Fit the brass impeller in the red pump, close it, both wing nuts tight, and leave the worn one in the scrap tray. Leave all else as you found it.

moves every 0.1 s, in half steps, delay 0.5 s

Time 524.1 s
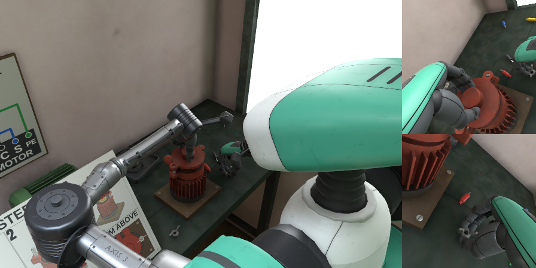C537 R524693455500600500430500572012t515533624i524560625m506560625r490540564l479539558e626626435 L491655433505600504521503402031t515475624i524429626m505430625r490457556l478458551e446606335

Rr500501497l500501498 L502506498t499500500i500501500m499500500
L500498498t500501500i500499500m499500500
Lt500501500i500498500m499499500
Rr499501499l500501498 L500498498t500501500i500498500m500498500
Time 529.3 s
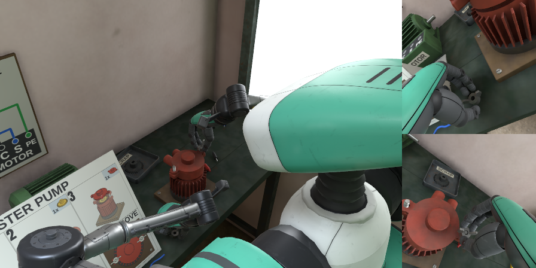C537 R501656444500600500430500571011t515533624i524560626m506560625r490543556l478541551e601626444 L483694394500600500579500439025t515473624i524432625m506433625r490460566l479461559e442619326

Rt502512496i499492497m500495498 Lt501490497i499505498m500502498r500500499l500500499
Rt501504499i500497499m500498499 Lt502484495i499508497m500504497r500500497l501500497
R500500502t500499500i500501500m500501500 Lt501486496i499507498
Rt500499500 Lt502488497r500500497
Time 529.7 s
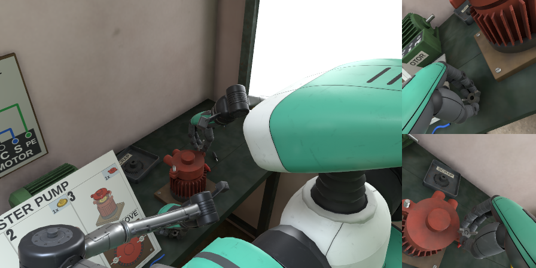C537 R501656444499600500430500571011t515533624i524560625m506560625r490543556l478541551e601626444 L483695394500600500579500439015t515468625i524438626m506438625r490460566l479461560e442619326

R500498504t500498500i500502500m500502500 Li498507498r500500497l501500497
R497496506t500498500i500502500m500503500
R495494508t500495500i500507500m500507500r500499501l500499501 Lm500504499r500500497
R493492507t500489500i500512500m500512500r500500503l501498503 Lr500500497l500500498
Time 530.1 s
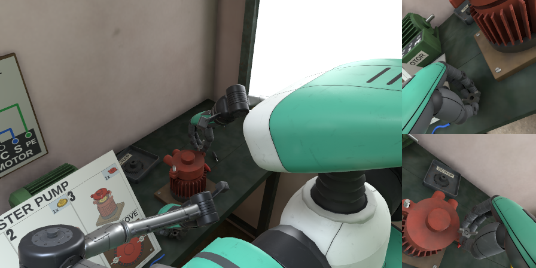C537 R501656444499600500430500571013t515533624i524560625m506560625r490543556l478541551e601626444 L483695394500600500579500439013t515467624i524439626m506439624r490460564l479461558e442619326

R493492509t500488499r500499504l500498505
R493494509t500490499m501507500r500499503 Lr500499497l500500498
R491496505t500498500r500497504l500500502
R478500494r500498504l501500502
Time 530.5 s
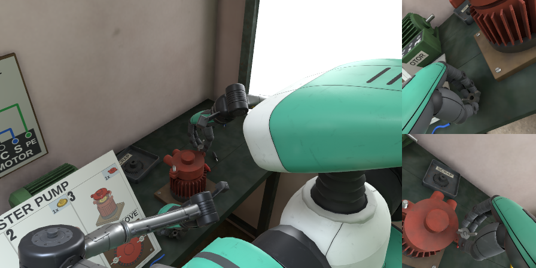C537 R500656445500600500430500571019t515528624i524563625m506562625r490543556l478541551e601626444 L483695394500600500579500439013t515467624i524439626m506439624r490460561l479461555e442619326

R463502487t500503501 Lr499499499l500499499
R458502496r500500502
R465498515t500503500r500500502l500500502
R479496532t502506500 Lr500499499l500499499
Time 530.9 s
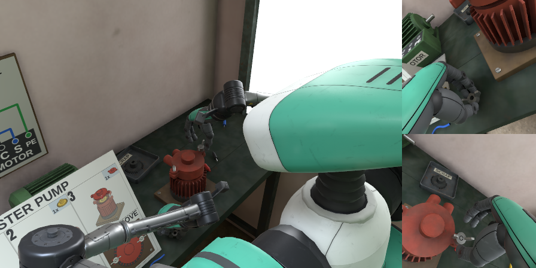C537 R499655447500600500430500571043t515516624i524574625m506574625r490542560l478539556e599626444 L483695394500600500579500439013t515467624i524439626m506439625r491460558l479461553e442619326

R494496542t502507499l500500502
R516496544t501508499
R533496535t499507499
R545496516t497505499
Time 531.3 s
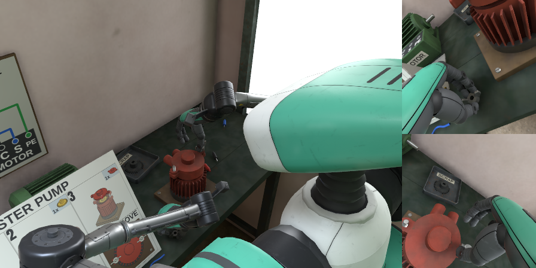C537 R492655446500600500430500571045t513514625i524574625m507574625r490540564l479539557e593627445 L483695394500600500579500439013t515467624i524438626m506439625r490459557l479460552e442619326

R547500496t496501500
R538502477t496498500
R523504464t496496501
R504504460t497494501
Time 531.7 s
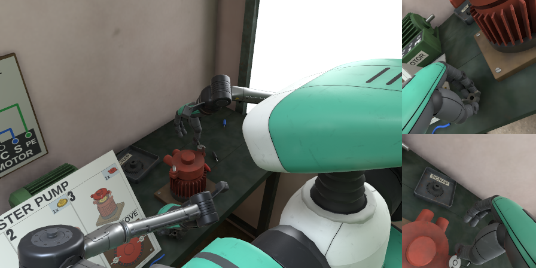C537 R492654454500600500430500571039t518520624i524574625m507574625r490540565l479539559e592626445 L483695394500600500579500439013t515467624i524438626m506439625r490458556l478459551e442619326

R487506463t498493501
R476504472t500493501
R474504482t502494501
R469502491t504495501
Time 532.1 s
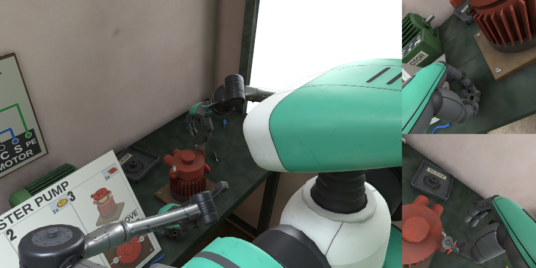C537 R500654452499600500430499571033t515526623i524574625m507574625r490540565l479539559e601625444 L483695394500600500579500439013t515467624i524438626m506439625r490458556l478459551e442619326

R466500499t506498500
R467496513t507501500
R471496528t507504500
R486496541t505507500
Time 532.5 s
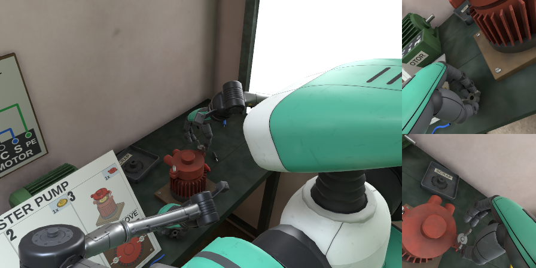C537 R498655446500600500430500571040t510519624i524574625m507574625r490540565l479539559e599626444 L483695394500600500579500439013t515467624i524438626m506439625r490458556l478459551e442619326

R506494545t502509499 Lt503488496r500499500l500499500
R527494539t500509499
R540496526t497508499
R546500506t495504499
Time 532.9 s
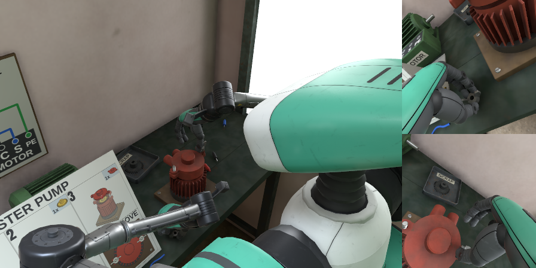C537 R492655447500600500430500571048t514512625i524574625m507574625r490540565l479539559e592627445 L483695394500600500579500439013t515467624i524438626m506439625r490458556l478459551e442619326

R545502486t494501500
R531502469t494498500
R512504459t496496501
R493506461t497494501
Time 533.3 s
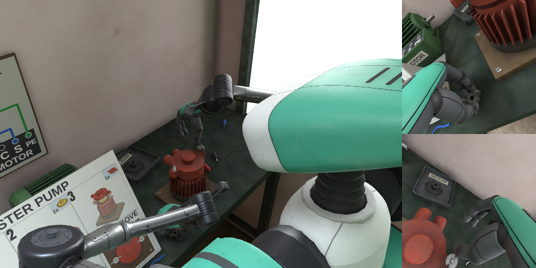C537 R493654454500600500430500571039t521520624i524574625m507574625r490540565l479539559e593626445 L483695394500600500579500439013t516467624i524438626m506439625r490457556l478458551e442619326

R481506468t499493501
R474504478t501493501
R469502485t503494501
R466500497t505496501
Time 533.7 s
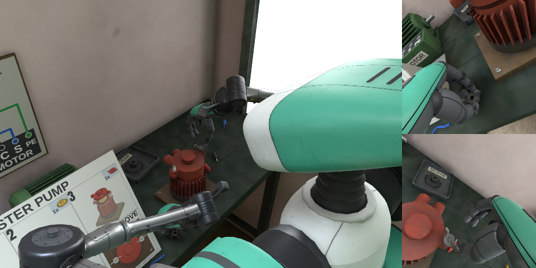C537 R501655451499600500430499571033t514526623i524574625m507574625r490540565l479539559e602625444 L483695394500600500579500439013t516467624i524438626m506439625r490457556l478458551e442619326

R463498507t507499501
R470496523t507502500
R481496536t506506500
R500494544t503508499
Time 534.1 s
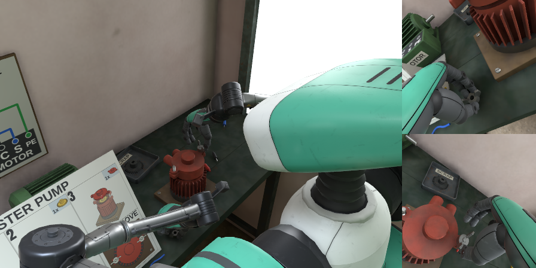C537 R496656445500600500430500571042t510517624i524574625m507574625r490540565l479539559e596627445 L483695394500600500579500439013t516467624i524438626m506439625r490457556l478458551e442619326

R518494542t501509499 Lt501488496i499509497
R535494531t498509499
R545498514t496506499
R545500492t494503500
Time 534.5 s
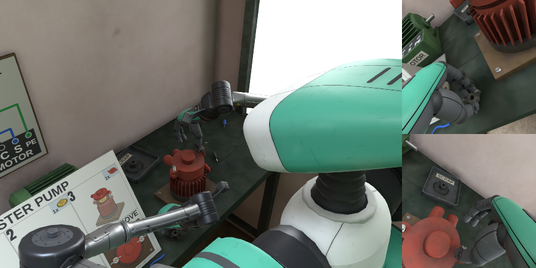C537 R491656448500600500430500571048t516512625i524574625m507574625r490540565l479539559e591627445 L483695394500600500579500439013t516467624i524438626m506439625r490457556l478458551e442619326

R537502473t494499500
R520504462t495496501
R500506460t496494501
R485506465t498492501
